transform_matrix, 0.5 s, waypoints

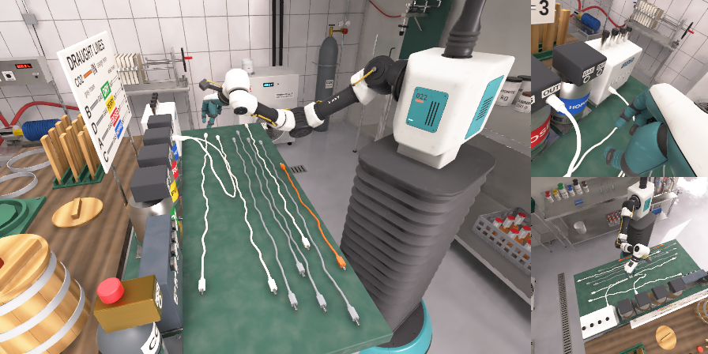R 462 -587 1055, 28 -19 -94, -7 -98 17, 15, tips 15 26 124, 15 68 125, 6 44 74, -10 40 66, -22 39 59. Base. Camera 842 306 1444, -49 -67 -56, -81 59 -1
matrix: 0.956 -0.074 0.284 0.462 -0.020 -0.982 -0.188 -0.587 0.293 0.174 -0.940 1.055; gripper: 0.015; thumb: 0.015 0.026 0.124; index: 0.015 0.068 0.125; middle: 0.006 0.044 0.074; ring: -0.010 0.040 0.066; little: -0.022 0.039 0.059
base: 0.000 0.000 0.000

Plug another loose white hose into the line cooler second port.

matrix: 0.967 -0.040 0.250 0.456 0.010 -0.981 -0.195 -0.585 0.253 0.191 -0.948 1.055; thumb: 0.015 0.025 0.124; index: 0.015 0.067 0.125; little: -0.021 0.039 0.059
